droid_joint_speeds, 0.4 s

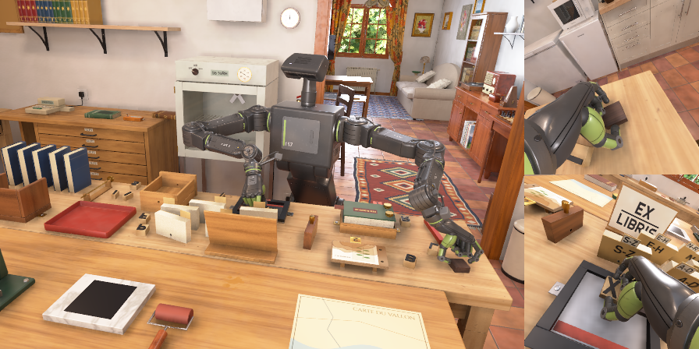R joints 82 36 -94 120 44 -62 88, 447 -3 18, -3 30 -95, 98 22 3, 24, tips 17 20 107, 17 73 108, 6 45 63, -10 42 56, -22 42 51. L joints 85 68 -95 72 50 -88 127, 485 640 12, 24 15 -96, 40 -91 -4, 30, tips 16 -15 107, 16 -78 108, 6 -43 74, -10 -40 66, -22 -39 60. Torso joints 379. Base. Camera 1603 494 643, -86 -38 -36, -41 91 3

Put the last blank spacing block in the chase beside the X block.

[-0.01, 0.00, 0.00, -0.03, 0.00, 0.03, -0.02, 0.91, 0.000, 0.000, 0.000, 0.000, 0.000, 0.000, 0.000, 0.000, 0.000, 0.000, 0.000, 0.000, 0.000, 0.000, 0.000, -0.03, -0.02, 0.00, -0.03, 0.00, 0.03, 0.01, 0.68, 0.000, 0.000, 0.000, 0.000, 0.000, 0.000, 0.000, 0.000, 0.000, 0.000, 0.000, 0.000, 0.000, 0.000, 0.000, 0.000, 0.000, 0.000, 0.000]
